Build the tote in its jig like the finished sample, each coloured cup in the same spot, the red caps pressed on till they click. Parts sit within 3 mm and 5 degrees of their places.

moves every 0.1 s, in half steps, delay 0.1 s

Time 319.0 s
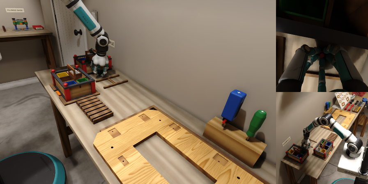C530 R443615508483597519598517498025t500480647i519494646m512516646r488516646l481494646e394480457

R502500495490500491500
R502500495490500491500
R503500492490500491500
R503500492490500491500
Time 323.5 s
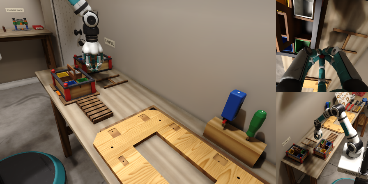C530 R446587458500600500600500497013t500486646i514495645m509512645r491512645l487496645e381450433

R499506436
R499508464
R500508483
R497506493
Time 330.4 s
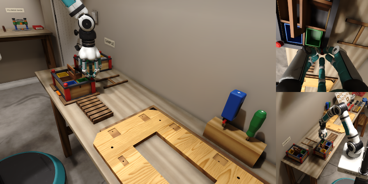C530 R446589449500600500600500497017t500484646i516495646m510514646r491513647l484495646e381450429

Rt500505500i495501500m498497500r503496500l504502500
Rt500504500i495501500m497497500l505502500
Rt500503500m497496500
Rt500503498i496501497m498497498r503495497l505501497
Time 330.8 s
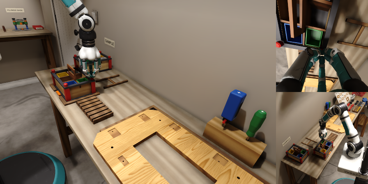C530 R446589449500600500600500497008t500488647i512496647m508511647r493509647l488496647e381450429

Rt500504498i494502497m497496497r504494497l506502497
Rt500501500i498500500m499498500r501499500l502500500
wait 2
Rm498498499l502501499
hold
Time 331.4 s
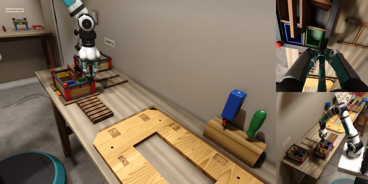C530 R446589449500600500600500497007t500488647i511496648m507510648r494509648l489496648e381450429

R500500500
R500502500
R497506499
R497510499
R497512499
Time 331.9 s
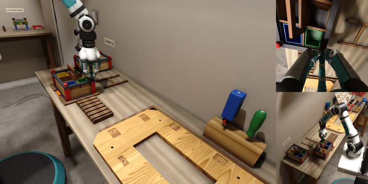C530 R446590449500600500600500497007t500488647i511496648m507510648r494509648l489496648e382450430

R497516499r501499499
R497520499t500502499i498501499
R497526499m498498499r501498498l503501498
R497528499i497501498
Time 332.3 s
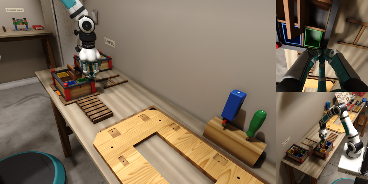C530 R446591449501600501600499497007t500489647i511496647m507510647r493509647l489496647e383451430

R497530499t500503499m498497499
Rl504501499
R499530496t500503499
Ri496501499m497496498l505501498
Rt500504499i496502499r502497499l505502498
R497526499t500499499i500500499m500500498r499501500l501500498
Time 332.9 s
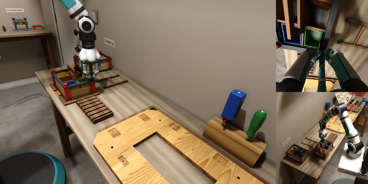C530 R446591449501600501600499497007t500489647i511496647m507510647r493509646l489496647e383451430

R497516499t500495498i504499498m502503498r497504499l496499498
R499508498498500501500t500490498i509497498m505507498r494508499l492497498
R499498498t500485499i514496499m508511499r491513500l487496499
R497482499t500484500i518494500m510514500r490513501l484495500
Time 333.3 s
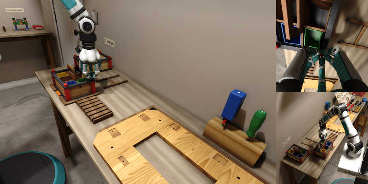C530 R446592449500600500600500497024t500479645i518494644m511515645r488516645l482494645e383451430

R497464497t500488501i514496501m508511501r492510501l487496501
R495444498t500491502i510496502m507509502r494508501l489496502
R494422496t500492502i508497502m506508502r494508501l490497502
R485406495t500491501i509497501m506508501r494509501l490497501
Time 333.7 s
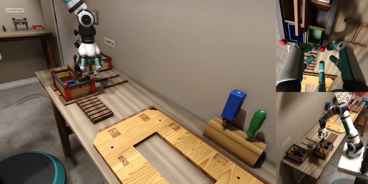C530 R446581449501600500600499497054t500465647i533489646m521528646r480528646l467489646e376446428

R470398488t500490500i510497500m506509500r494509500l490497500
R458402484t500489500i511497500m507509500r494509500l489496500
R455414483t500489500i511496500m507510500r493509500l489496500
R463436486t500492500i508497500r495507500l492497500
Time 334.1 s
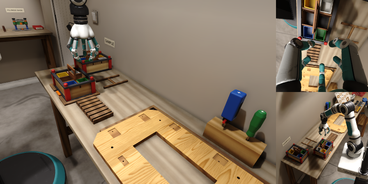C530 R438560446501600500600499497080t500451647i545485646m528539647r472538647l454485647e360436423

R475458490
R485478493
hold
R499498498
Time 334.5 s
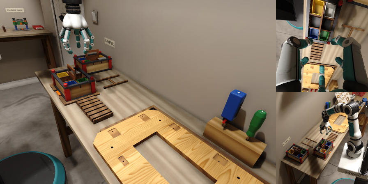C530 R434554444501600500600499497089t500447647i550484646m531543647r469542647l450484647e354434421

hold
hold
hold
hold
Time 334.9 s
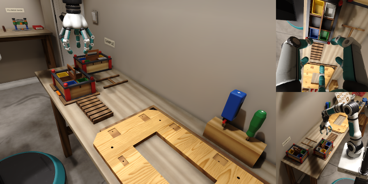C530 R434554444500600500600500497089t500447647i550484646m531543647r469542647l450484647e354434421

hold
hold
hold
hold
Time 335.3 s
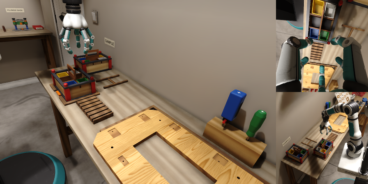C530 R434554444500600500600500497089t500447647i550484646m531543647r469542647l450484647e354434421

hold
hold
hold
hold
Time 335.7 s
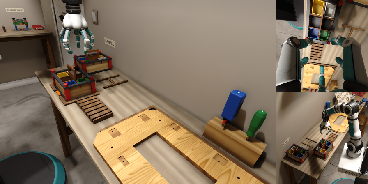C530 R434554444500600500600500497089t500447647i550484646m531543647r469542647l450484647e354434421

done
